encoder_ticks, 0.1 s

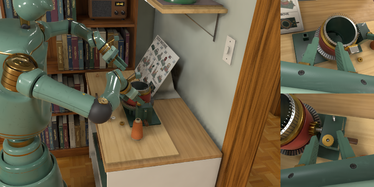R joints 80 28 -86 105 57 -75 -98, 575 -28 151, 62 30 -73, 43 -90 -1, 37. L joints 85 60 -81 131 62 -72 -102, 530 180 240, 71 -28 -65, -37 -93 0, 35. Torso joints 285. Base. Camera 282 -1269 882, 20 85 -48, 98 -20 6
2962,2368,1069,3246,2700,1190,928,37,3017,2733,1132,3534,2756,1230,884,35,285,0,0,2048

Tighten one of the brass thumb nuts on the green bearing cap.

3024,2314,1069,3170,2931,1063,976,37,3017,2733,1132,3534,2756,1230,884,35,285,0,0,2048
